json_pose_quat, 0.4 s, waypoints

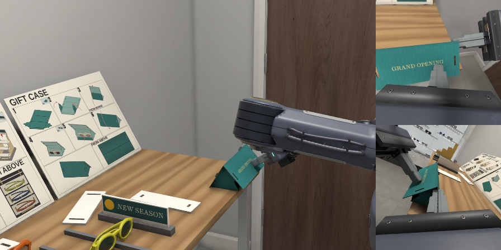R 569 -107 57, 5 99 -15, 86 3 51, 0. L 507 -50 44, 80 -19 -57, -23 -97 0, 0. Base. Camera 66 1180 554, 45 -84 -29, -88 -47 -3
{"right": {"position": [0.569, -0.107, 0.057], "rotation": [0.307, -0.392, -0.649, -0.575], "gripper": 0.000}, "left": {"position": [0.507, -0.050, 0.044], "rotation": [0.053, 0.881, -0.101, 0.459], "gripper": 0.000}, "base": [0.000, 0.000, 0.000]}

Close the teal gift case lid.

{"right": {"rotation": [0.307, -0.393, -0.648, -0.575]}, "left": {"position": [0.519, -0.049, 0.033], "rotation": [0.053, 0.882, -0.101, 0.458]}}
